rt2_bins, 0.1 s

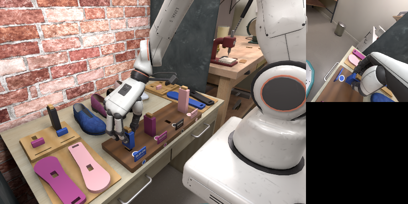R 438 145 90, 5 -1 -100, 3 100 -1, 17, tips 21 46 176, 34 83 179, 8 85 178, -14 60 80, -31 60 72. Base. Camera 28 453 495, 60 -64 -48, -73 -68 0

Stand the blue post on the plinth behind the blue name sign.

0 128 129 126 128 128 128 252 128 128 128 128 128 128 128 128 128 128 128 128 128 128 128 128 128 128
